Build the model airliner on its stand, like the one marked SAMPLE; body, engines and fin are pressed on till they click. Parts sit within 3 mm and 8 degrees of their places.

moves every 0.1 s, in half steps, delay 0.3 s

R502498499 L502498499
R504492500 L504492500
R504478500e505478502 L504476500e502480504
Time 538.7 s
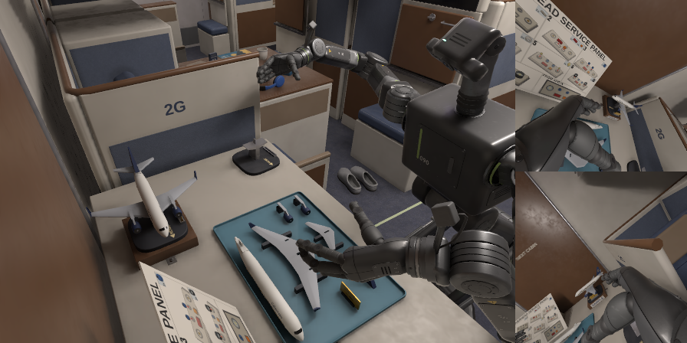C537 R513600505486521403401491512096t515488623i521606624m504606625r487607622l472604602e610623579 L528610351456516588582466547096t515512623i521394624m504394625r487393622l472396602e620654324

R507462501499500503500e507456506 L506460499499500503500e506462508
R507448501e505444506 L507446501e506450513
R504442500e501442506 L505444502e501446513
R502446499e498442505 L502448499e500446511
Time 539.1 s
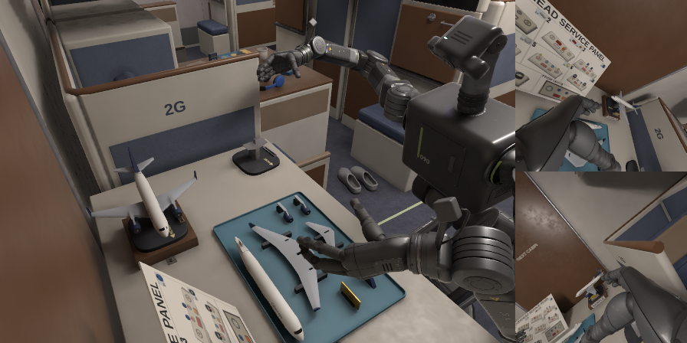C537 R513597505486521403401491512096t515488623i521606624m504606625r487607622l472604602e610621579 L528606351456516588582467547096t515512623i521394624m504394625r487393622l472396602e620653324

R501456497e502448504 L499456498e504450509
R499460498e500452504 L499462498e504456509
R499458498e500452504 L499462498e504456509
R499460498e500452504 L499464498e504458509
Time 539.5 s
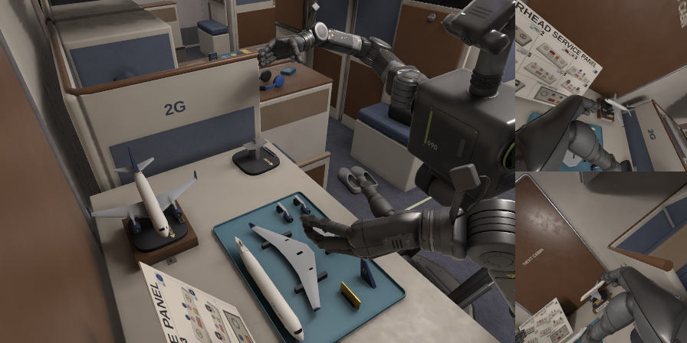C537 R514585505486520403401490512096t515488623i521606624m504606625r487607622l472604602e611609580 L529595351456516588582468547096t515512623i521394624m504394625r487393622l472396602e621641327

R501464497e499454503 L501464497e502460510
R498464496502500499500e499452503 L500464496e500458511
R498470496e502452504 L498472496501500497500e505464511
R498484496e503466501 Le502478510
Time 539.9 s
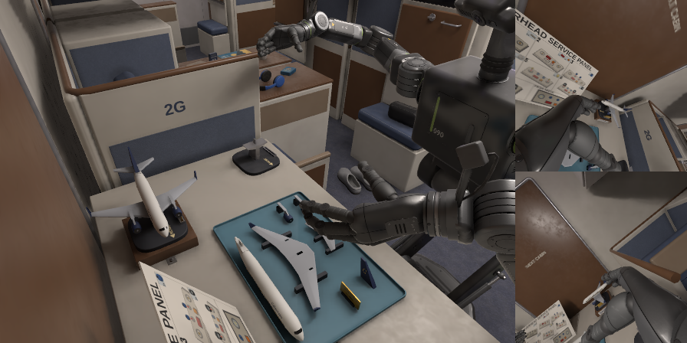C537 R514577505486520403401490512096t515488623i521606624m504606625r487607622l472604602e611599581 L528587352456516588582467547096t515512623i521394624m504394625r487393622l472396602e622631329

R499496498 L499498498
R499500498499500498500
hold
hold
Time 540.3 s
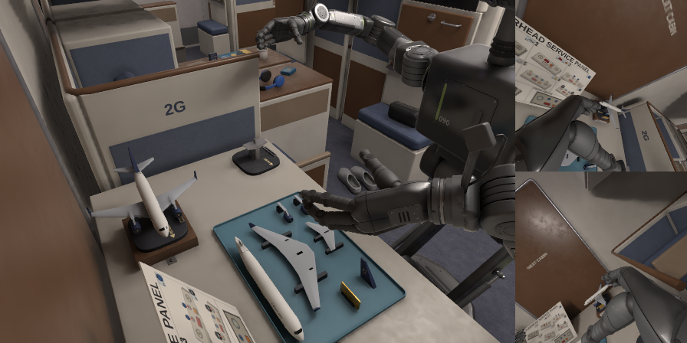C537 R513573505486521403401491512096t515488623i521606624m504606625r487607622l472604602e611589582 L528582351457517589582466546096t515512623i521394624m504394625r487393622l472396602e622624331

hold
B495502502
B483508508
B471513514
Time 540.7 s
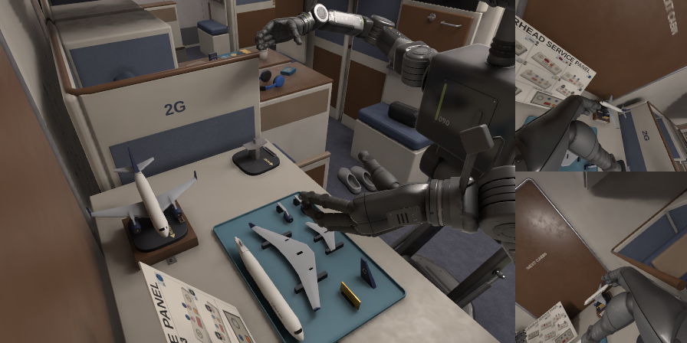C537 R513573505487521403401492512096t515488623i521606624m504606625r487607622l472604602e611589582 L528583351457517589582466546096t515512623i521394624m504394625r487393622l472396602e622624331

B466516516
B471513513
B484507507
hold
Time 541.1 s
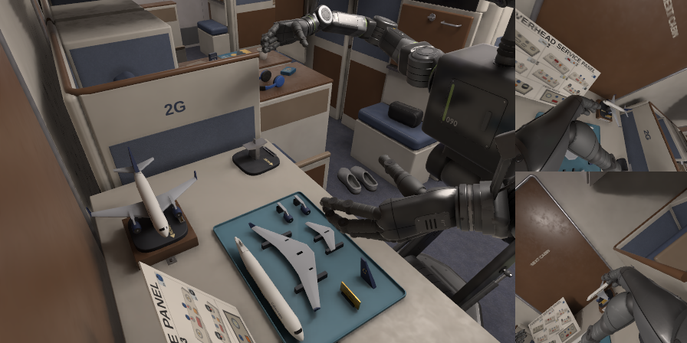C537 R520573501490521403401492509096t515488623i521606624m504606625r487607622l472604602e615589580 L539583347454517587580466549096t515512623i521394624m504394625r487393622l472396602e632624330

hold
hold
hold
hold
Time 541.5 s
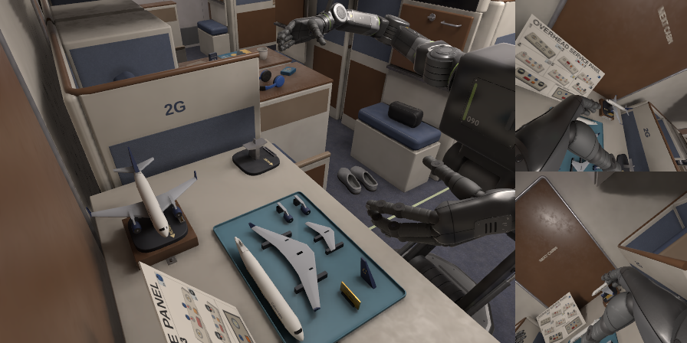C537 R528572498491521403401491507096t515488623i521606624m504606625r487607622l472604602e621589579 L549582345452517586580466550096t515512623i521394624m504394625r487393622l472396602e644624330

hold
hold
hold
hold
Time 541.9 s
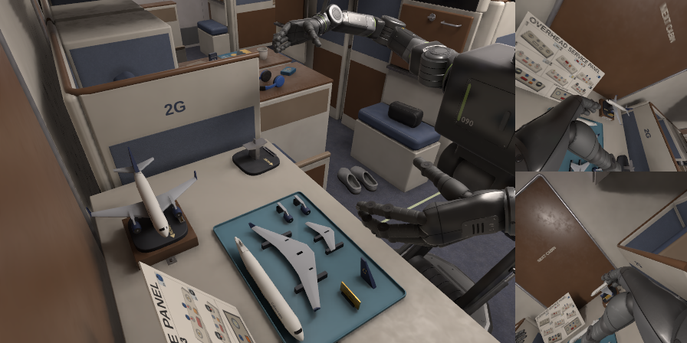C537 R527573498491521403401491507096t515488623i521606624m504606625r487607622l472604602e620589579 L548582345452516586580466550096t515512623i521394624m504394625r487393622l472396602e643624329

hold
hold
Ri501500500r500495501
Rm501500500r500472499l501485506
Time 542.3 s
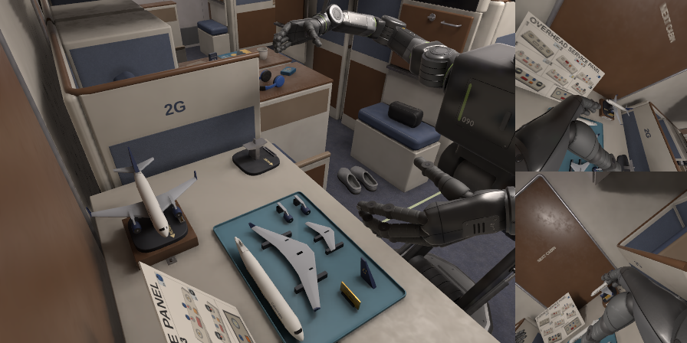C537 R526573498491521403401492507096t515488623i521606624m504606625r487607622l472604602e620589579 L548583345452517586580466550096t515512623i521394624m504394625r487393622l472396602e644624330

Ri502500500m502500500r501440477l505454502
Rr502442452l507437477
Rr505468448l506454454
Rl504483460
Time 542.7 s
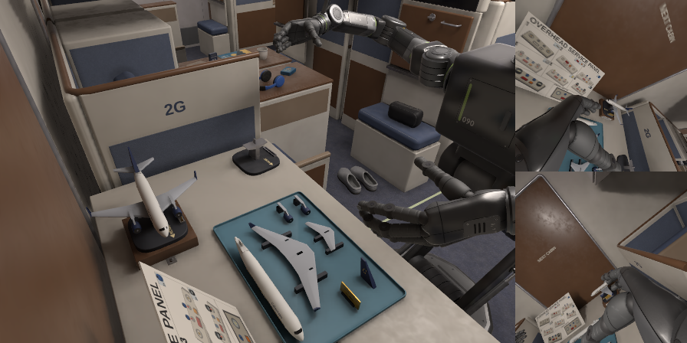C537 R526573498491521403401491507096t515488623i522605624m505606625r487587622l473595607e620589579 L548582345452517586580466550096t515512623i521394624m504394625r487393622l472396602e644624330

Rr500500489l501499481
Rl500501494
R499504498505498502500t500504501i500496501m500496500r500500499l501500496
R489520496517496503500t500510503i500492503m500495501r500500498
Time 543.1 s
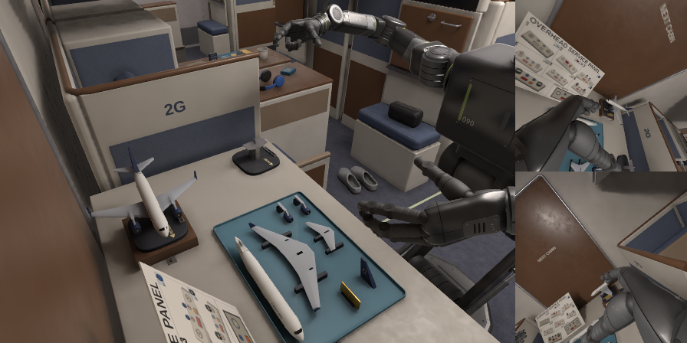C537 R526573498491521403401491507096t515488623i523606624m506606625r490540568l478538565e620589579 L548582345452517586580466550096t515512623i521394624m504394625r487393622l472396602e644624330

R478538495529494506500t500501500i501497501m500499500r500500499
R470552492540490510500t500501500m500498500
R467558491547488512500
R467562491551488510500
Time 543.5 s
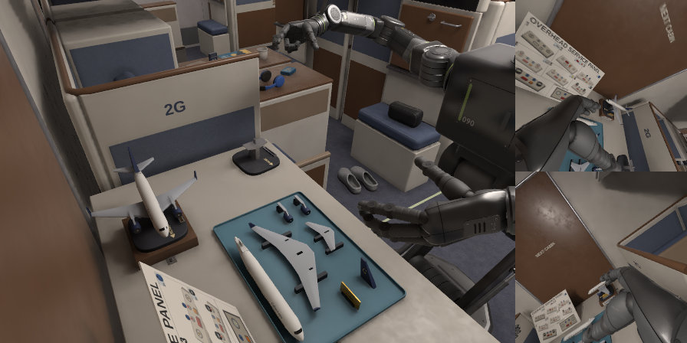C537 R525576498493529405401489504093t515494625i523600626m506602626r490540566l479539560e619589579 L548582345452517586580466550096t515512623i521394624m504394625r487393622l472396602e644624330

R467564491551488512500
R466566489551488512500
R466566489551488512500
R466566487551488512500
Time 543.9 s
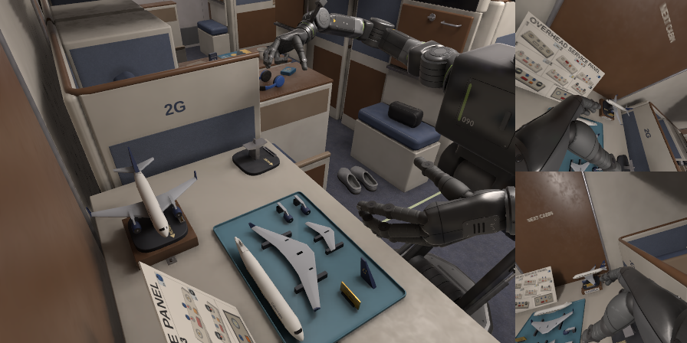C537 R518591497497559420402482490094t515493624i524601626m506601626r490540566l479539560e609590577 L548582345452517586580466550096t515512623i521394624m504394625r487393622l472396602e644624330

R468564488550490513500
R468566488550488513500
R468568488552488514500
R467568486551488512500
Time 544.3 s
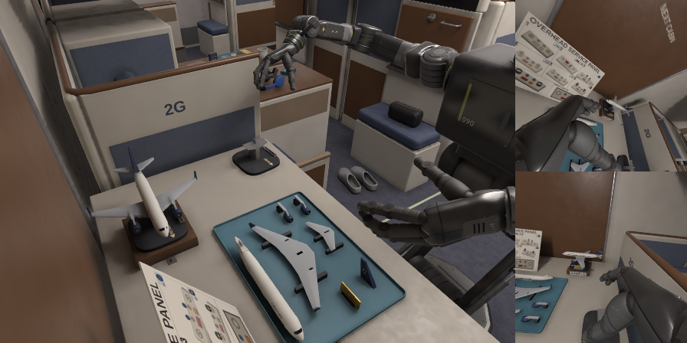C537 R510606496497585447405481474094t515493624i524601626m506601626r490540566l479539560e597593572 L548582345452517586580466550096t515512623i521394624m504394625r487393622l472396602e644624330

R469568485550488513500
R469570485551488512500
R471568489550488513500
R473566488548488513500e461514463
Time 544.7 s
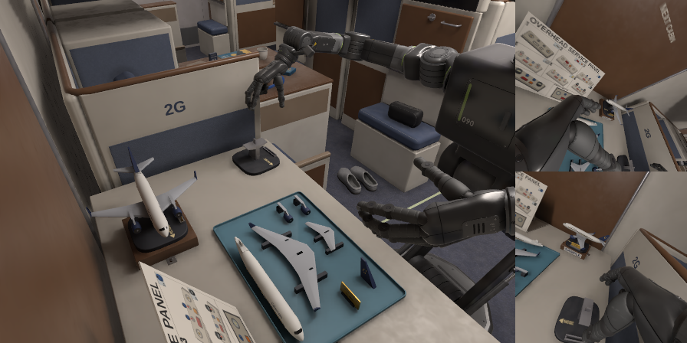C537 R502622495493598481410485459094t515493624i524601626m506601626r490540566l479539560e586597565 L548582345452517586580466550096t515512623i521394624m504394625r487393622l472396602e644624330

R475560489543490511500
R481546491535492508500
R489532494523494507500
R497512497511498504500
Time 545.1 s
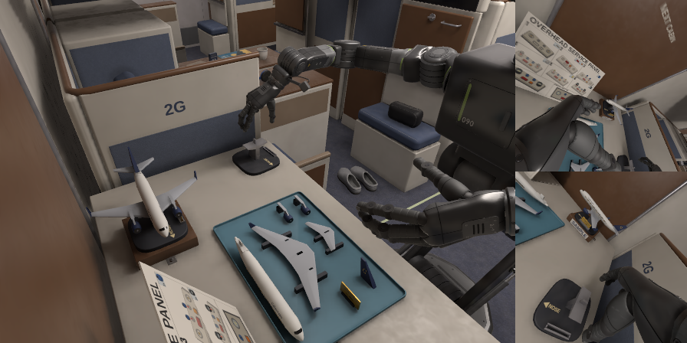C537 R495638493484597517415495447094t515493624i524601626m506601626r490540566l479539560e577602557 L548583345452517586580466550096t515512623i521394624m504394625r487393622l472396602e644624330

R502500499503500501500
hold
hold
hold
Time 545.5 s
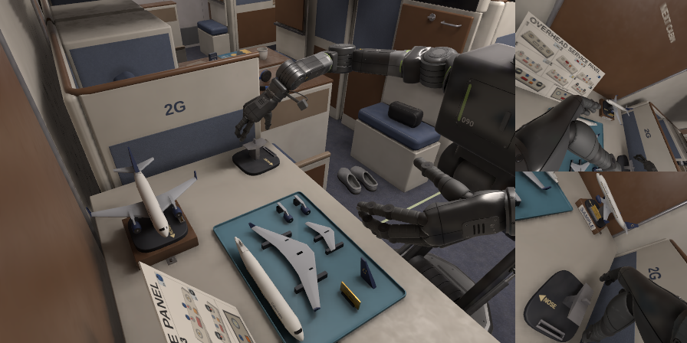C537 R492643493480593530417500444094t515493624i524601626m506601626r490540566l479539560e573604552 L548582345452517586580466550096t515512623i521394624m504394625r487393622l472396602e644624329

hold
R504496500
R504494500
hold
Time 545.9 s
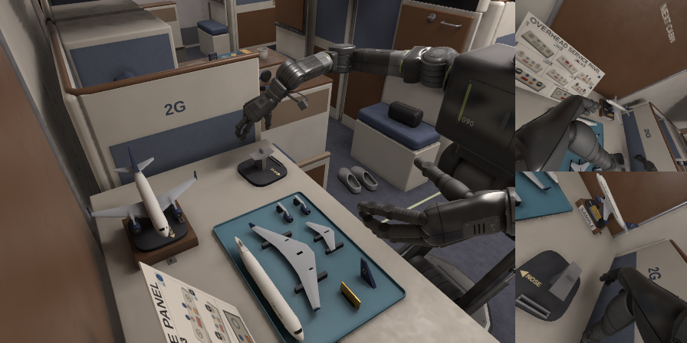C537 R492643493480593530417500444094t515493624i524601626m506601626r490540566l479539560e572604552 L548583345452517586580466550096t515512623i521394624m504394625r487393622l472396602e644624329

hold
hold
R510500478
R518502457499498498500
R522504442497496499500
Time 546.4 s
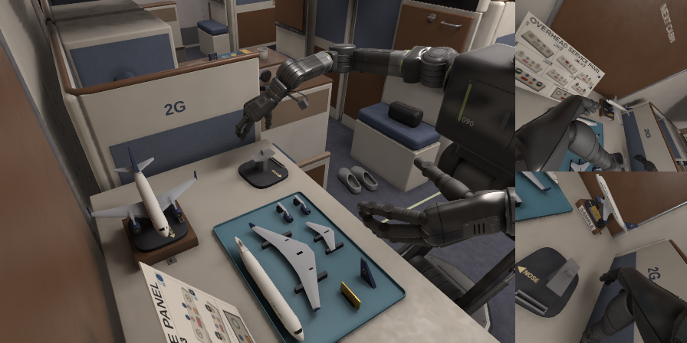C537 R493643493480593530417500444094t515493624i524601626m506601626r490540566l479539560e573604553 L548582345452517586580466550096t515512623i521394624m504394625r487393622l472396602e644624329

R522508437497498499500
R523520444497498499500
R517532455497498499500
R513538475
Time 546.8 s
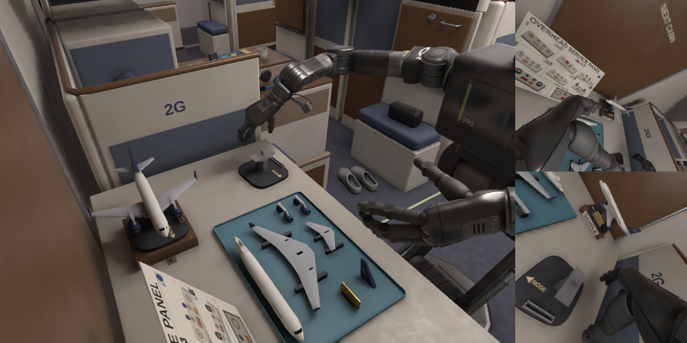C537 R495644485480594528418500443094t515493624i524601626m506601626r490540566l479539560e570605549 L548583345452517586580466550096t515512623i521394624m504394625r487393622l472396602e644624329

R507536490
R504528498
R503522501
R503512501
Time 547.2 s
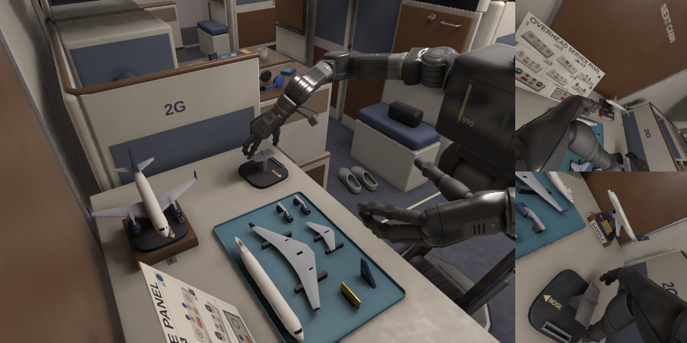C537 R498650476481594527418500442094t515493624i524601626m506601626r490540566l479539560e567608545 L548583345452517586580466550096t515512623i521394624m504394625r487393622l472396602e644624329

hold
hold
hold
hold
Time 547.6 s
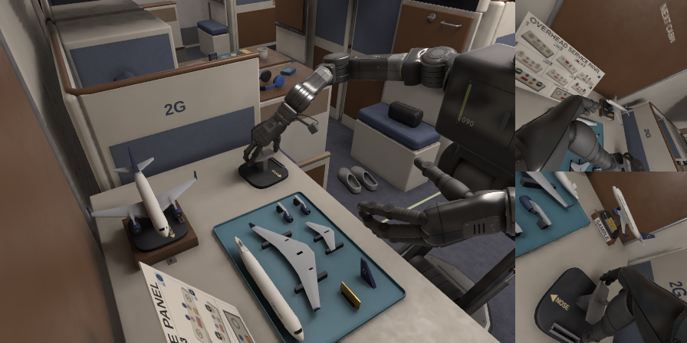C537 R499656475481594527418500442094t515493624i524601626m506601626r490540566l479539560e568610545 L548582345452517586580466550096t515512623i521394624m504394625r487393622l472396602e644624329

Rt500506500i500496500m500496500
hold
Rt500505500i500496500m500496500
Rt500505500i500497500m501495500
Rt500505500i500497500
Rt500506500i500497500m500495500
Rt499500500i500497500m500495500
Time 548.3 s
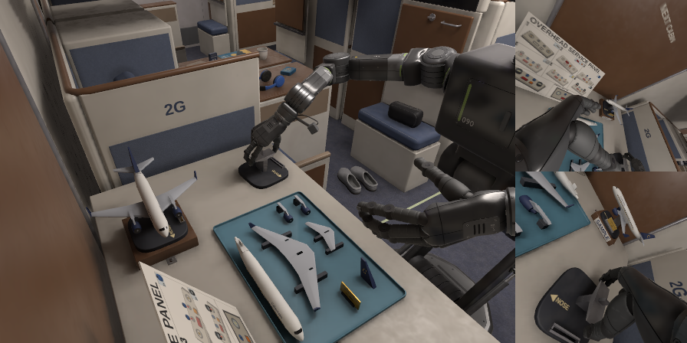C537 R499656475481594527418500442084t515499624i524597626m506597626r490540566l479539560e568610545 L548583345452517586580466550096t515512623i521394624m504394625r487393622l472396602e644624329

Ri500497500m499500500
Ri500497500m500501500
Ri500497500
Rt500501500i500501500
Rt501513501i499496500m500494500r500500499l500501499
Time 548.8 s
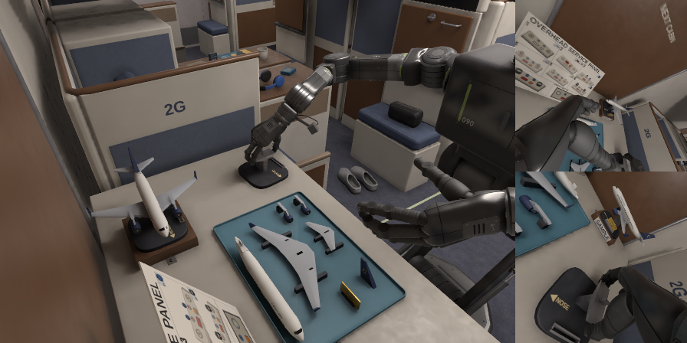C537 R499656475481594527418500442078t515500624i524591626m506593626r490540566l479539560e568610545 L548583345452517586580466550096t515512623i521394624m504394625r487393622l472396602e644624329

Rt501526500i499490500m500488499r500500497l500500498
Rt502535497i499484500m500484498l501500497
R499496498500504500500r500500497l501500497
R499494498500512500500t501534496i499484500m499483498r500500497
R499492498500518500500r500500497l500500497
R497490499501522502500t503533496r500500497
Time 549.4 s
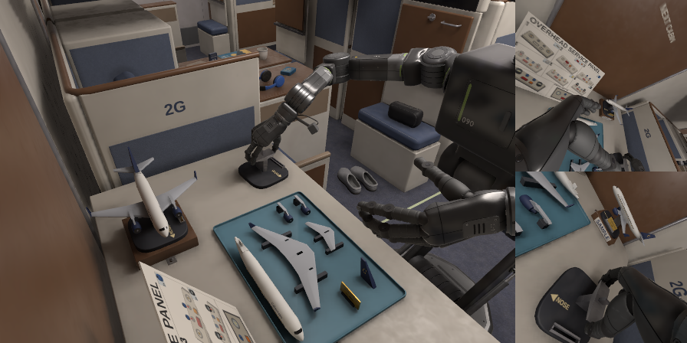C537 R499656476481594527418500442072t515503625i524590626m507591625r490540563l479539558e568610545 L548582345452517586580466550096t515512623i521394624m504394625r487393622l472396602e644624329

R497488499499524503500t506533496r500501497l500500498
R497488499499524503500t508533497l500501498
R497490499499524503500
R499492498501524502500t510533497r499501498l500501498
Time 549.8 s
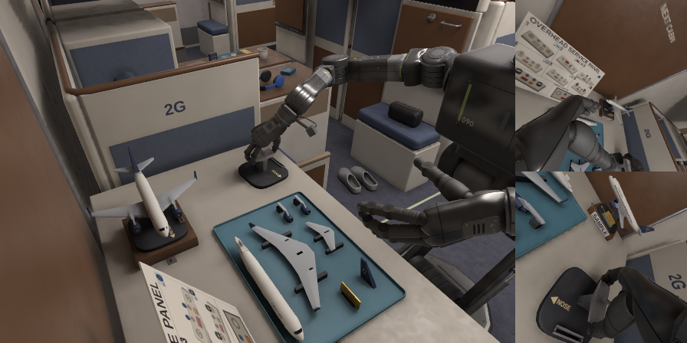C537 R499656475485594529413501451070t511504624i525588626m507590625r490540560l479539554e566611543 L548583345452517586580466550096t515512623i521394624m504394625r487393622l472396602e644624329

R501492497501520502500
Rt512533497r500501499l500501499
hold
Rt512533496i497486500r500502499l500501499
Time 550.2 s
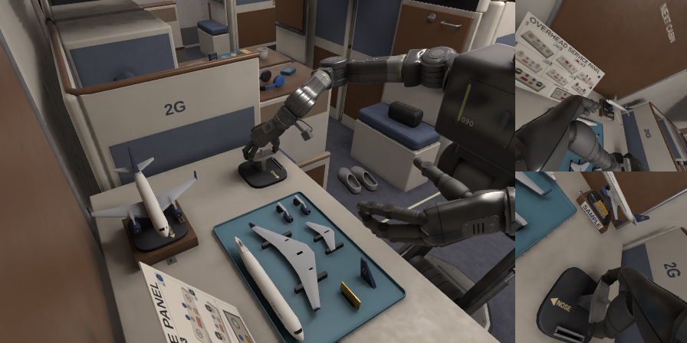C537 R498656476489595531406501465070t510504624i525588626m508591625r490541557l479540552e564612539 L548582345452517586580466550096t515512623i521394624m504394625r487393622l472396602e644624329

hold
R503492497499508503500
R503490497499516503500
R502488495499522503500
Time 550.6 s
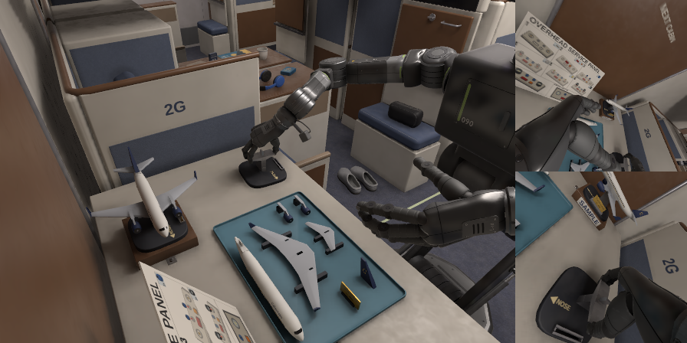C537 R498656476491594532405501469070t513504624i524588626m507590625r490542556l478541551e564612538 L548582345452517586580466550096t515512623i521394624m504394625r487393622l472396602e644624329

R502488495500522504500t510533496m498485498
R502490495500522504500
R500492496500524504500
R500492496499520503500
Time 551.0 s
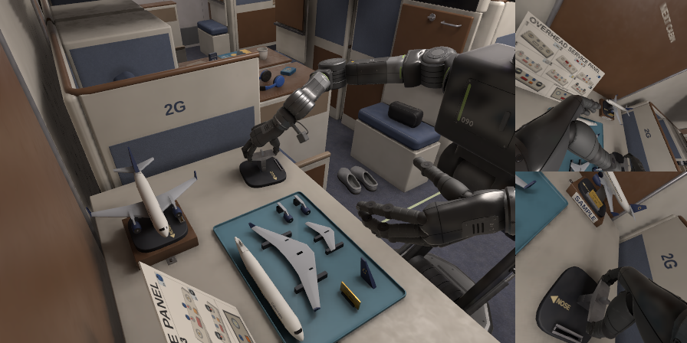C537 R498656476494594532403502477070t514504624i524588626m507590626r490543556l478542551e563612536 L548583345452517586580466550096t515512623i521394624m504394625r487393622l472396602e644624329

hold
Rt511533496
hold
hold
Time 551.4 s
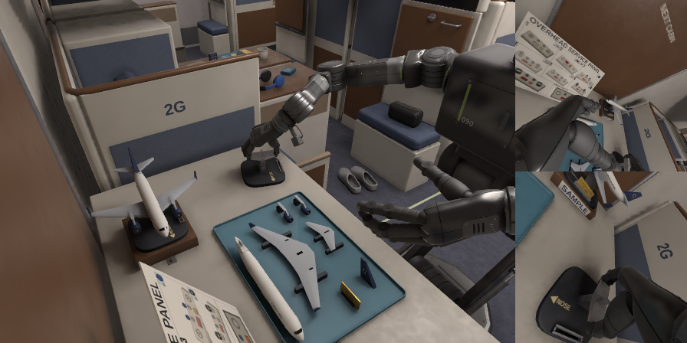C537 R498656476498594533401501490070t514504624i524588626m507590626r490543556l478542550e561613533 L548582345452517586580466550096t515512623i521394624m504394625r487393622l472396602e644624329

Rt504517500i499492500m499492499
Rt499500500i500499500m500500501
Rt499499500i500501500m500501500
Rt500499500i500501500m500502500
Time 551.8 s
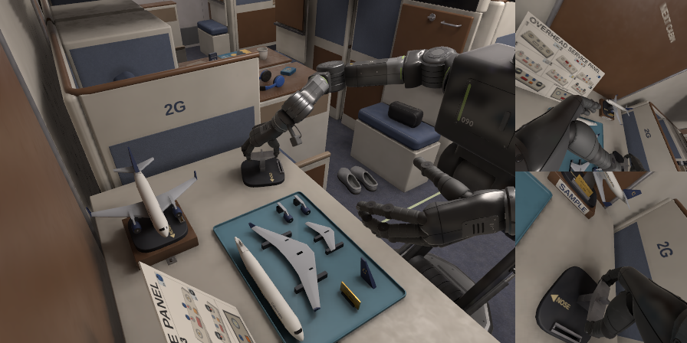C537 R498656476499595533400502491071t516504624i524589626m507590626r490543556l478542550e561613532 L548582345452517586580466550096t515512623i521394624m504394625r487393622l472396602e644624329

Rt501500500i500502500m500502499
Rt501499500i500502500m500502499
Rt501493500i500509500m500507499r500498504l500499503
Rt500489499m500510499
R503500501t500493500i500507500m500507500r500498507l501498506
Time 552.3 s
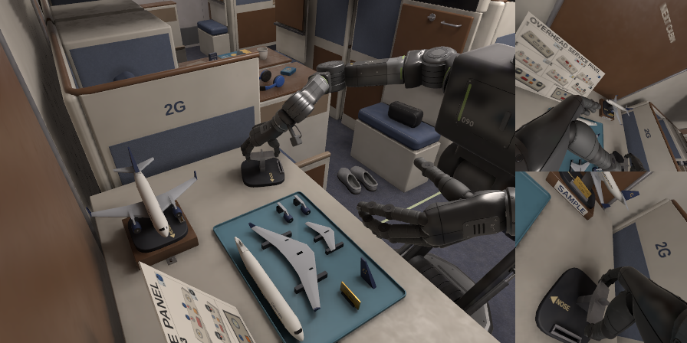C537 R498655475498595532400501492077t515500624i524591625m507594626r490543556l478542550e561613532 L548582345452517586580466550096t515512623i521394624m504394625r487393622l472396602e644624329

Rt500498500i500502500m500502500l501499503
R503494501r500500504
R503482501r500500502l500500502
R502468499t500501500r500500502
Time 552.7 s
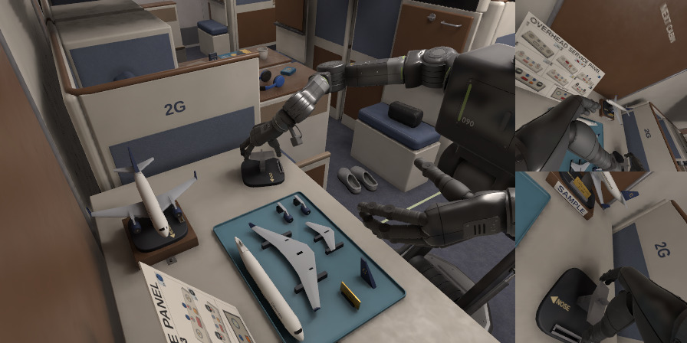C537 R498655475498595533400500492096t515491624i524601626m507603625r490541560l478540554e561613532 L548583345452517586580466550096t515512623i521394624m504394625r487393622l472396602e644624329

R502458499r500500502
R507454490l500500502
R512452477
R515456469
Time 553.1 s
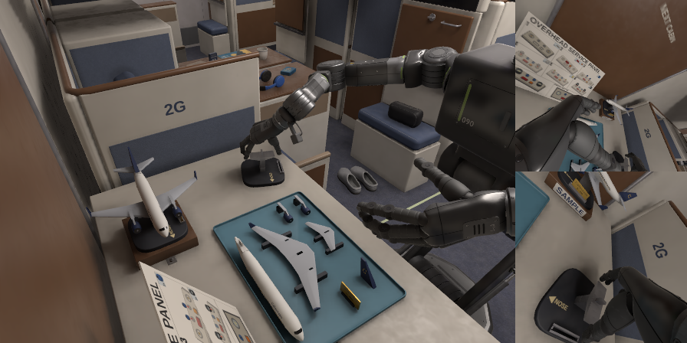C537 R498652475498595533400500492095t515492624i524601626m507602625r490541564l478539557e561612532 L548583345452517586580466550096t515512623i521394624m504394625r487393622l472396602e644624329

R513466470l501500501
R511480480
R505490491
hold
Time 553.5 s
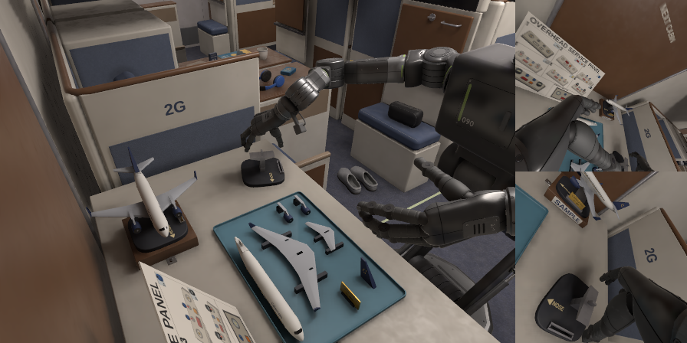C537 R500643471498595533400500492094t515493624i524601626m507602625r490541566l478539559e559608529 L548583345452517586580466550096t515512623i521394624m504394625r487393622l472396602e644624329

hold
R503498501
hold
R505498496t500504500i500498500m500497500
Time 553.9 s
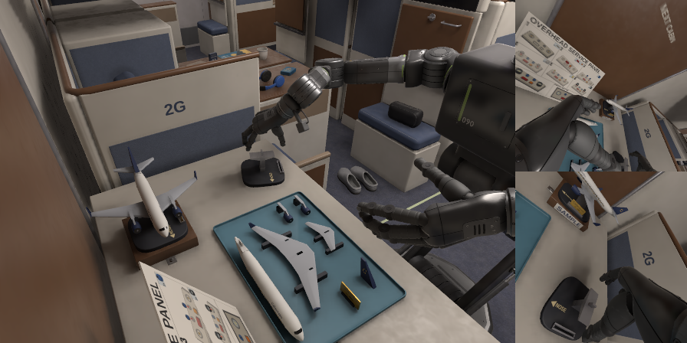C537 R501640468498594533400500492094t515493624i524601626m507602625r490541566l479539560e558607526 L548583345452516586580466550096t515512623i521394624m504394625r487393622l472396602e644624329

R513502476493498499500t500509500i500492500m500491500
R522504452485494496500t500513500i500489500m500487500
R531506429478492495500t500512500i500490499m500487500
R539508416475490494500t500513500i500490499m500488500
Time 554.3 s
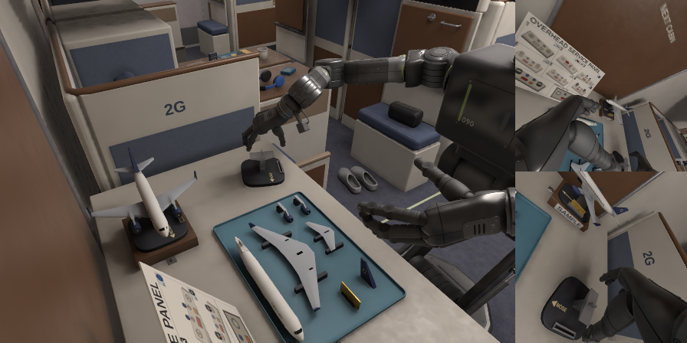C537 R501641467498595532400500492090t515495624i524599626m507600625r490541566l479539560e558608526 L548583345452517586580466550096t515512623i521394624m504394625r487393622l472396602e644624329

R544508408473490493500t500513500i500489500m500488500
R542508408472490491500t500512500i500487500m500488500
R542506408472490491500t500510500i500487500m500488500
R542506408473490493500t500509500i500488500m500488500
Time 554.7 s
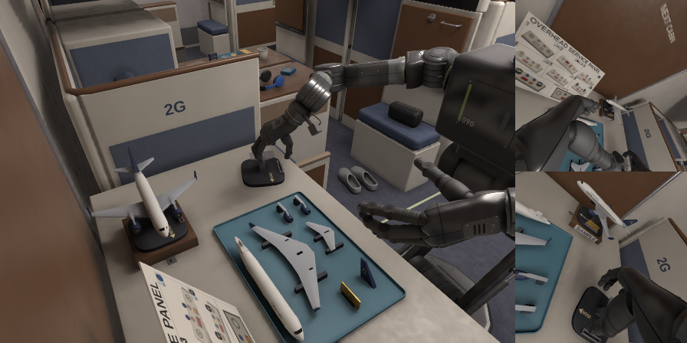C537 R508643451500599516401503485059t515511624i524585625m507584625r490541566l479539560e556610522 L548583345452517586580466550096t515512623i521394624m504394625r487393622l472396602e644624329

R542504408473488493500t500507500i500495500m500495500e500530461
R542502408471488494500t500503500i500495500m500496500
R540504409472490491500t500499500i500499500m500499500
R540504409472490491500t500509498i499494499m499494499r500500499l500500499
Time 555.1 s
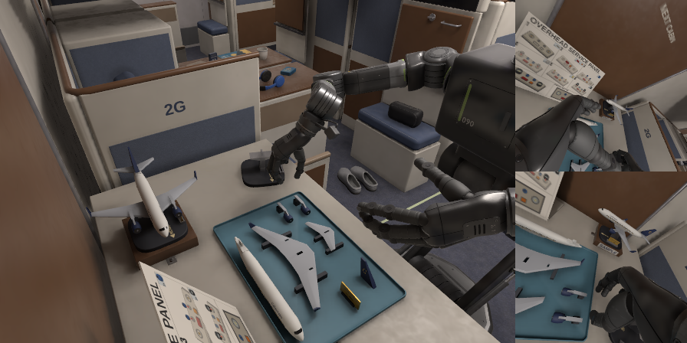C537 R517645430506600496403505477030t515524624i524569625m507569625r490541566l479539560e555614514 L548583345452517586580466550096t515512623i521394624m504394625r487393622l472396602e644624329

R543508410473490493500t500502500i500499500m500499500r500499500l500499500
R543508410471490494500t500509498i499496499m500496499r500500499l500500499
R540512409471490494500t500497501i500502501m500502501r500500501l500500501
R538514410473490493500e518540452
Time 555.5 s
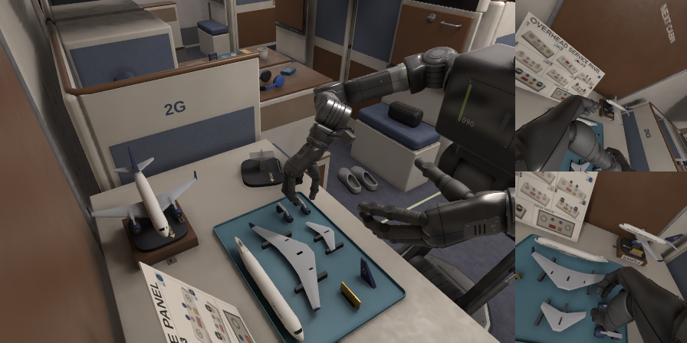C537 R526646409514596477405506468021t515529624i523565625m506565625r490541565l479539559e556620505 L548583345452516586580466550096t515512623i521394624m504394625r487393622l472396602e644624329

R541518411472490491500
R539520412472490491500m500501500
R538524415473490493500l500500499
R536524420473492495500
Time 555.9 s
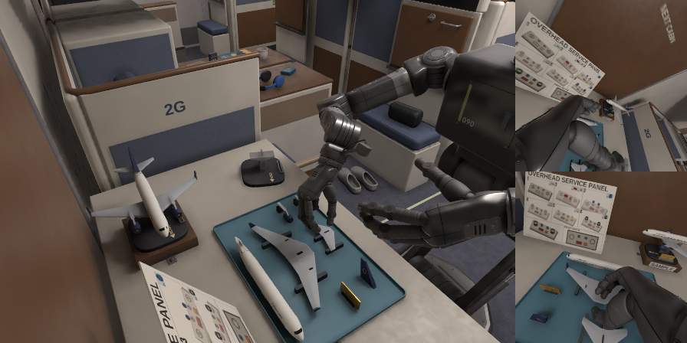C537 R535649388521589459408503460023t515528624i523566626m506566626r490540566l479539560e558627495 L548583345452516586580466550096t515512623i521394624m504394625r487393622l472396602e644624329

R531522433478494495500
R522516452485494496500
R512508477491496500500
hold
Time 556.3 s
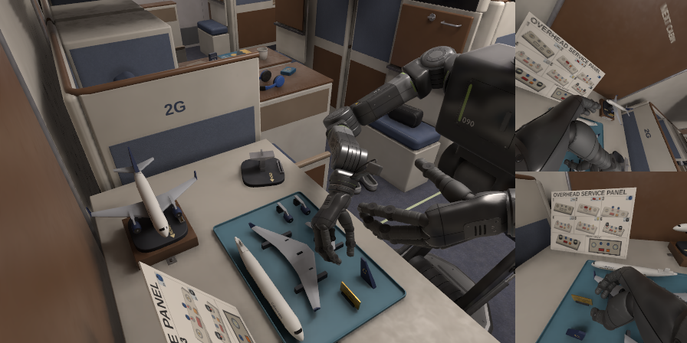C537 R543654369529578444412500453024t515527625i523567626m506566625r490540566l479539559e563635485 L548583344452516586580466550096t515512623i521394624m504394625r487393622l472396602e644624329

hold
hold
hold
R500498504
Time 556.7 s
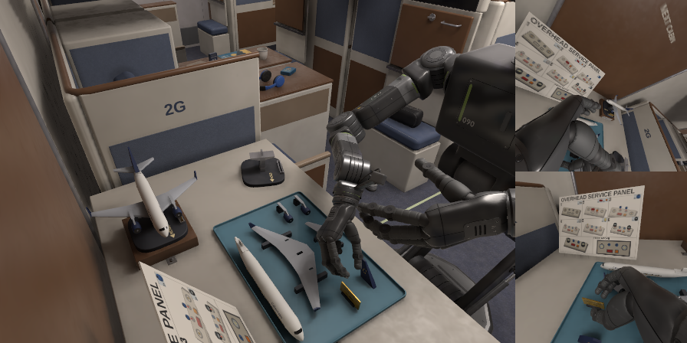C537 R545655364531574441413498451024t515527625i523567626m506566625r490540566l479539559e566637481 L548583345452516586580466550096t515512623i521394624m504394625r487393622l472396602e644624329

hold
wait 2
R490516498
R481536493499502498500
R484542494
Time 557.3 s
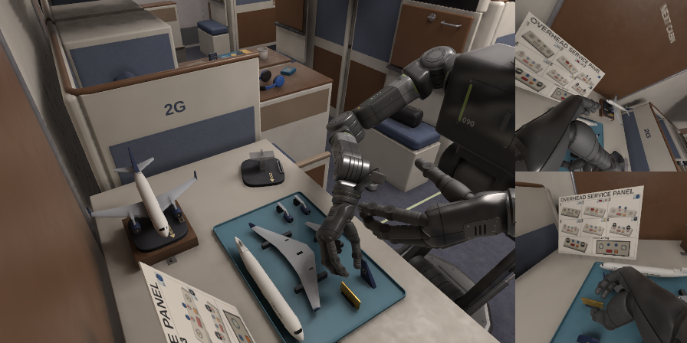C537 R545655364531574441413498451024t515527625i523567626m506566625r490540566l479539559e565637481 L548583345452516586580466550096t515512623i521394624m504394625r487393622l472396602e644624329

R493534499
R499524503
R501518502
R501510502
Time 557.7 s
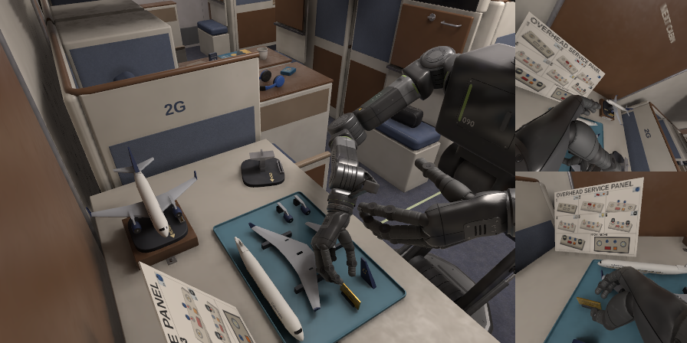C537 R542662363532574441412499452024t515527625i523567626m506566625r490540566l479539559e567638480 L548583345452516586580466550096t515512623i521394624m504394625r487393622l472396602e644624329

hold
hold
hold
Rt500506500i500494500m500495500
